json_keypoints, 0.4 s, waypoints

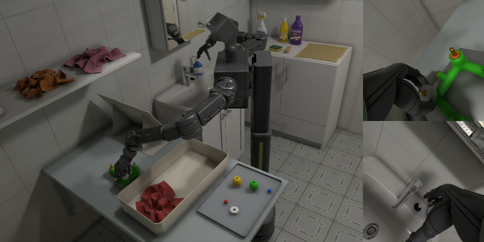R 273 -536 207, 0 0 -100, 90 -43 0, 81, tips 13 -10 103, 18 89 104, 3 90 105, -11 90 102, -24 88 86. L 540 505 61, -2 0 -100, -71 -70 2, 30, tips 13 -18 104, 20 -60 105, 5 -61 105, -8 -34 51, -17 -33 46. Base. Camera -35 1464 1038, 22 -80 -55, -98 -18 -11
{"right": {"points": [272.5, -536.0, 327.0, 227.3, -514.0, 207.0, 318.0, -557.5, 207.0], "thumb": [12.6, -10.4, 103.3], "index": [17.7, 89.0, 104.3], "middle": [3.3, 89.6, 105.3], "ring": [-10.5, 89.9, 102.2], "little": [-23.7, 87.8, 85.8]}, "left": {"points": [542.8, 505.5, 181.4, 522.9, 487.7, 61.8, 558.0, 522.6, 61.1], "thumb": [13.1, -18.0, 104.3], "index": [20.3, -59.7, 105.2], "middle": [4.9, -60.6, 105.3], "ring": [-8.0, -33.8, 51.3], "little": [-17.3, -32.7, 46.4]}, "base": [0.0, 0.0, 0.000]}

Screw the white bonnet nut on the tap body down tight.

{"right": {"points": [273.4, -536.0, 326.7, 228.1, -514.0, 206.7, 318.8, -557.6, 206.7], "thumb": [12.5, -10.3, 103.3]}, "left": {"points": [540.9, 505.7, 181.3, 522.3, 506.5, 61.5, 557.6, 503.9, 61.2], "thumb": [13.5, -36.8, 99.2], "index": [18.8, -50.7, 103.2], "middle": [5.0, -50.3, 102.3], "ring": [-8.0, -33.7, 48.6], "little": [-17.5, -33.8, 43.7]}, "base": [0.0, -0.1, 0.001]}
